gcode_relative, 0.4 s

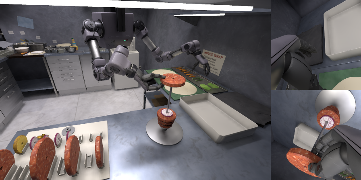R 685 -156 338, 56 82 14, 9 11 -99, 14, tips 15 33 124, 22 62 125, 5 62 126, -12 43 56, -28 40 51. L 592 424 207, 0 0 -100, -100 0 0, 96, tips 15 12 123, 26 -105 124, 5 -106 125, -16 -106 122, -40 -102 103. Base. Camera 1020 -592 590, -67 55 -50, 63 78 1

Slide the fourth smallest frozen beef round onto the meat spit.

T1 G91 G1 X0.0 Y-0.2 Z-44.0 A-0.1 B-0.3 C0.0 S0.0
